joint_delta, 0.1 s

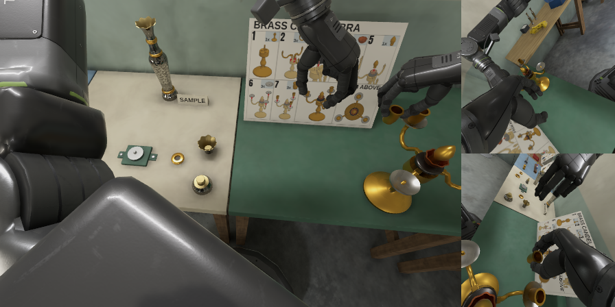R joints 93 24 -88 68 121 -73 -62, 532 -48 239, 1 0 -100, -19 98 0, 18, tips 14 30 124, 24 63 125, 6 63 125, -10 42 56, -22 42 51. L joints 123 43 -117 104 136 -51 -45, 426 100 293, 0 0 -100, -4 100 0, 36, tips 15 -21 124, 24 -73 126, 6 -72 125, -10 -40 66, -22 -39 59. Torso joints 294. Base. Head 35 57. Camera 70 41 609, 41 32 -85, 58 -82 -2

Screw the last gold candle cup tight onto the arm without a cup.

R497534510549540395364486t504531487i497483494m500484493r500500501l500500500 L501500500499500499500501t500500500i500500500m500500500r500500500l500500500 T499 B500500500
